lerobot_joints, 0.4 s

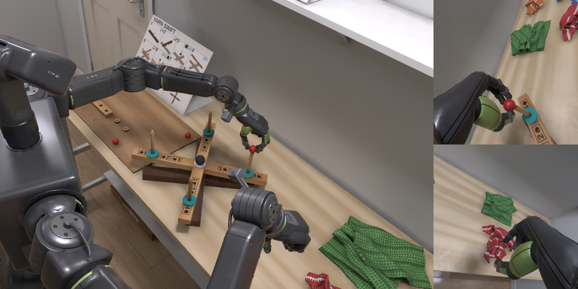R joints 70 72 -43 116 -109 90 -140, 460 -343 319, -1 0 -100, 100 -4 -1, 22, tips 15 21 124, 15 73 125, 7 44 74, -9 40 66, -21 39 59. L joints 85 22 -81 65 79 -55 8, 649 47 207, 2 -5 -100, -80 60 -4, 18, tips 14 -31 124, 23 -65 125, 6 -63 124, -10 -43 56, -22 -42 51. Torso joints 449. Base. Camera 74 -659 1023, 39 63 -67, 89 -45 9
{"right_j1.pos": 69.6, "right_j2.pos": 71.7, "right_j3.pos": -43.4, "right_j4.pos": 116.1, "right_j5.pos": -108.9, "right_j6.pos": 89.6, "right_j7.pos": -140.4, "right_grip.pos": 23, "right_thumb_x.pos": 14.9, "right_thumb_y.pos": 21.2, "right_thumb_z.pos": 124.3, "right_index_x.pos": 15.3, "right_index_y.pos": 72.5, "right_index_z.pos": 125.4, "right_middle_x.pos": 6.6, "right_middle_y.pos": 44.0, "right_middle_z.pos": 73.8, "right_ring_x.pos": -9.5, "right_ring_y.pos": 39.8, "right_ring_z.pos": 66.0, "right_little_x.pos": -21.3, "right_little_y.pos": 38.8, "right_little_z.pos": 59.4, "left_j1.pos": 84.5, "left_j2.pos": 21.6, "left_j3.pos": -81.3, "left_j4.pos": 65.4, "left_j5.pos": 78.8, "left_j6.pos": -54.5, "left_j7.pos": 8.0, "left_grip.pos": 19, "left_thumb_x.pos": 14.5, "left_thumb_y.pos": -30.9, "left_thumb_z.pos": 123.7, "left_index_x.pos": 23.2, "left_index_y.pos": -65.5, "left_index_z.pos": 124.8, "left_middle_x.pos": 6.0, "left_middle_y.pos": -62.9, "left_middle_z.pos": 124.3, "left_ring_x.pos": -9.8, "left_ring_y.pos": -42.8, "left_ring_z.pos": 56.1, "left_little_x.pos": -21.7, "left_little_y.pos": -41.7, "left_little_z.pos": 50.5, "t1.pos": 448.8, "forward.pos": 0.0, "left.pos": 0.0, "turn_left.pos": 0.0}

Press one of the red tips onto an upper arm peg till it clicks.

{"right_j1.pos": 69.6, "right_j2.pos": 71.7, "right_j3.pos": -43.4, "right_j4.pos": 116.1, "right_j5.pos": -108.9, "right_j6.pos": 89.6, "right_j7.pos": -140.4, "right_grip.pos": 23, "right_thumb_x.pos": 15.5, "right_thumb_y.pos": 21.6, "right_thumb_z.pos": 124.4, "right_index_x.pos": 15.2, "right_index_y.pos": 72.7, "right_index_z.pos": 125.4, "right_middle_x.pos": 6.6, "right_middle_y.pos": 44.1, "right_middle_z.pos": 73.7, "right_ring_x.pos": -9.5, "right_ring_y.pos": 39.8, "right_ring_z.pos": 66.1, "right_little_x.pos": -21.5, "right_little_y.pos": 38.9, "right_little_z.pos": 58.8, "left_j1.pos": 84.6, "left_j2.pos": 21.6, "left_j3.pos": -81.2, "left_j4.pos": 65.6, "left_j5.pos": 78.8, "left_j6.pos": -54.8, "left_j7.pos": 8.2, "left_grip.pos": 4, "left_thumb_x.pos": 14.1, "left_thumb_y.pos": -38.6, "left_thumb_z.pos": 121.7, "left_index_x.pos": 22.5, "left_index_y.pos": -61.2, "left_index_z.pos": 123.8, "left_middle_x.pos": 5.6, "left_middle_y.pos": -59.0, "left_middle_z.pos": 122.8, "left_ring_x.pos": -9.9, "left_ring_y.pos": -43.1, "left_ring_z.pos": 56.1, "left_little_x.pos": -21.0, "left_little_y.pos": -40.9, "left_little_z.pos": 51.2, "t1.pos": 448.5, "forward.pos": 0.0, "left.pos": -0.1, "turn_left.pos": 0.0}
